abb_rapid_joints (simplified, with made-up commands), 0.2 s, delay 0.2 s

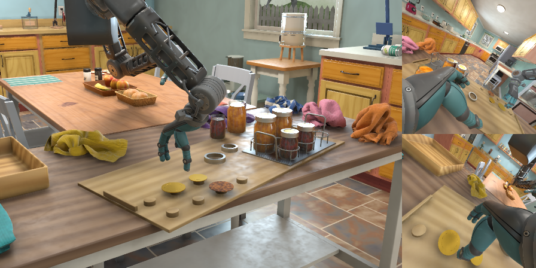R joints 38 103 -87 87 132 -75 -152, 173 -605 89, 0 1 -100, -44 90 1, 76, tips 15 2 124, 23 92 125, 6 92 125, -10 40 66. L joints 13 25 -61 125 31 -39 65, 271 -168 214, -37 -81 -45, -91 42 -1, 86, tips 15 4 124, 21 -97 126, 4 -97 126, -12 -98 122. Torso joints 466. Base. Camera -42 -1648 496, 25 92 -30, 97 -26 1
T_ROB_R: MoveAbsJ [38.3,102.6,-87.4,87.3,132.3,-74.8,-152.4], v10, fine, tool0;
T_ROB_R: g_MoveTo 75.6;
T_ROB_R: Set_thumb [14.9,1.6,124.1];
T_ROB_R: Set_index [23.5,92.3,125.1];
T_ROB_R: Set_middle [6.2,92.1,125.3];
T_ROB_R: Set_ring [-9.9,40.4,66.2];
T_ROB_L: MoveAbsJ [12.6,24.5,-61.4,125.5,31.4,-38.9,65.2], v10, fine, tool0;
T_ROB_L: g_MoveTo 86.3;
T_ROB_L: Set_thumb [15.2,4.1,124.1];
T_ROB_L: Set_index [21.0,-97.1,125.6];
T_ROB_L: Set_middle [4.4,-97.4,125.5];
T_ROB_L: Set_ring [-12.4,-97.8,121.5];
Set_torso [466.2];
Set_base [0.0,0.0,0.0];

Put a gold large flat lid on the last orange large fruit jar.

T_ROB_R: MoveAbsJ [37.1,99.2,-89.3,81.8,131.3,-74.2,-158.3], v150, fine, tool0;
T_ROB_R: Set_thumb [15.1,1.4,124.1];
T_ROB_R: Set_index [23.5,92.5,125.1];
T_ROB_R: Set_middle [6.1,92.3,125.3];
T_ROB_R: Set_ring [-9.9,40.4,65.6];
T_ROB_L: Set_thumb [14.9,4.4,124.0];
T_ROB_L: Set_index [21.2,-96.7,125.6];
T_ROB_L: Set_ring [-12.3,-97.7,121.5];
